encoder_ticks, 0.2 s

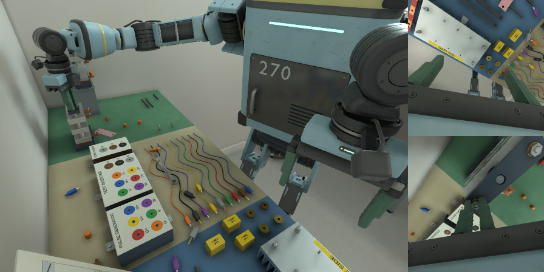R joints 66 66 -48 68 74 -94 49, 456 -599 182, 0 0 -100, -80 -60 0, 12. L joints 95 44 -78 117 -90 99 -107, 393 180 268, 0 0 -100, 0 -100 0, 110. Torso joints 505. Base. Camera 691 167 529, -65 -50 -56, -63 77 4
2798,2804,1507,2820,2890,975,2603,12,3129,2546,1161,3382,1024,3175,831,110,505,0,0,2048

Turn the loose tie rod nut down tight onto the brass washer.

2785,2796,1534,2815,2876,966,2899,0,3129,2545,1161,3381,1024,3175,831,110,505,0,0,2048
